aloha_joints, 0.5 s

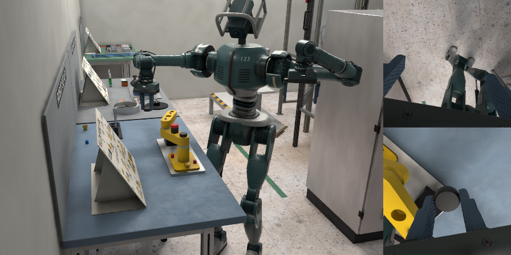R joints 92 53 -83 97 -88 98 34, 477 -268 1070, 0 -1 -100, 19 -98 1, 33. L joints 116 87 -86 119 -73 115 -123, 311 390 1168, 0 0 -100, 34 -94 0, 110. Torso joints 451. Base. Camera 1828 779 1608, -80 -48 -35, -51 86 0
[2.020, 1.512, -1.494, 2.085, -1.266, 2.005, -2.152, 1.00, 1.608, 0.917, -1.457, 1.700, -1.531, 1.718, 0.592, 0.30, 0.451, 0.000, 0.000, 0.000]

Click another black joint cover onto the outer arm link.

[2.020, 1.511, -1.494, 2.087, -1.265, 2.006, -2.150, 1.00, 1.611, 0.666, -1.442, 1.657, -1.520, 1.720, 0.820, 0.00, 0.451, 0.000, 0.000, 0.000]
